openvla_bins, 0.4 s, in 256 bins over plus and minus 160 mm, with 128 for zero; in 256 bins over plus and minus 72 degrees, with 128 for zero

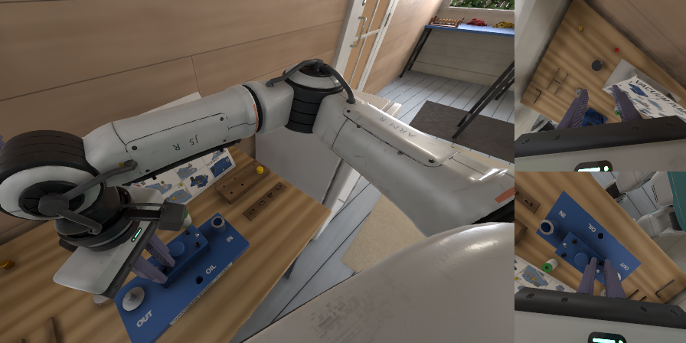R -177 182 348, 0 70 72, -19 70 -68, 18. L -454 -6 318, 0 70 72, -1 -72 70, 54. Base. Camera 1312, 0 -70 -72

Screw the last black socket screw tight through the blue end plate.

128 128 128 128 128 128 0 128 128 128 128 128 128 109 128 128 128
